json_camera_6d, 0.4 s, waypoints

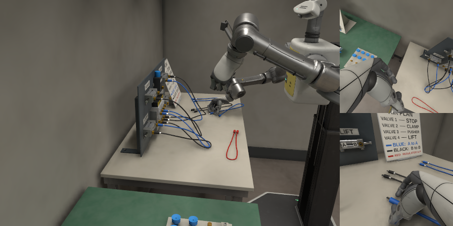R 284 3 2021, -43 90 -1, -62 -29 73, 11, tips 17 31 122, 18 70 124, 7 47 80, -11 43 71. L 194 -109 1069, 25 35 90, 67 -73 10, 13, tips 16 -31 122, 18 -71 123, 7 -47 80, -11 -43 71. Base. Camera 759, 0 -93 -37
{"right": {"position": [0.284, 0.003, 2.021], "rotation": [-0.657, -0.323, -0.682, -0.616, -0.291, 0.731], "gripper": 0.011, "thumb": [0.017, 0.031, 0.122], "index": [0.018, 0.070, 0.124], "middle": [0.007, 0.047, 0.080], "ring": [-0.011, 0.043, 0.071]}, "left": {"position": [0.194, -0.109, 1.069], "rotation": [-0.697, -0.579, 0.424, 0.671, -0.734, 0.101], "gripper": 0.013, "thumb": [0.016, -0.031, 0.122], "index": [0.018, -0.071, 0.123], "middle": [0.007, -0.047, 0.080], "ring": [-0.011, -0.043, 0.071]}, "base": [0.000, 0.000, 0.000]}

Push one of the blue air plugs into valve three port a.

{"right": {"position": [0.285, 0.006, 2.022], "rotation": [-0.658, -0.322, -0.680, -0.616, -0.289, 0.733], "gripper": 0.004, "thumb": [0.018, 0.036, 0.122], "index": [0.019, 0.065, 0.124], "middle": [0.007, 0.047, 0.080], "ring": [-0.011, 0.043, 0.071]}, "left": {"position": [0.194, -0.109, 1.069], "rotation": [-0.697, -0.578, 0.424, 0.671, -0.734, 0.101], "gripper": 0.012, "thumb": [0.017, -0.030, 0.122], "index": [0.018, -0.071, 0.123], "middle": [0.007, -0.047, 0.080], "ring": [-0.011, -0.043, 0.071]}, "base": [0.000, 0.000, 0.000]}
